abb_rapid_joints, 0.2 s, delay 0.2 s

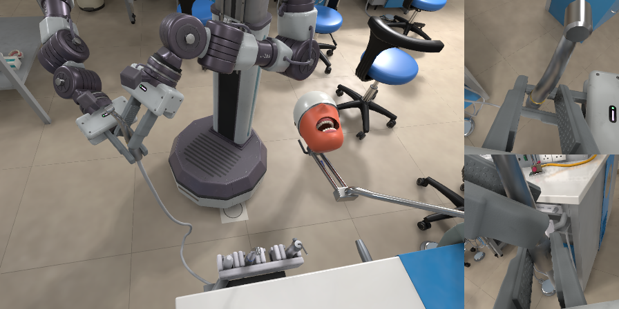R joints 46 14 -83 68 -11 18 -137, 521 173 906, 17 95 -26, 99 -17 0, 20. L joints 2 16 -17 124 -13 -73 31, 526 153 954, 74 -9 -67, -12 -99 0, 33. Torso joints 833. Camera 671 483 1364, -49 -29 -82, -58 82 5
T_ROB_R: MoveAbsJ [46.0,14.1,-83.1,68.3,-11.5,17.8,-137.4], vmax, fine, tool0;
T_ROB_R: g_MoveTo 20.2;
T_ROB_L: MoveAbsJ [2.0,16.1,-16.5,123.5,-13.1,-73.2,30.6], vmax, fine, tool0;
T_ROB_L: g_MoveTo 33.2;
Set_torso [833.5];

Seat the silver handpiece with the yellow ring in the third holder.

T_ROB_R: MoveAbsJ [46.0,14.1,-83.1,68.4,-11.5,17.7,-137.4], vmax, fine, tool0;
T_ROB_R: g_MoveTo 0.0;
T_ROB_L: MoveAbsJ [1.9,16.0,-16.4,123.5,-13.3,-73.1,30.7], vmax, fine, tool0;
T_ROB_L: g_MoveTo 0.2;
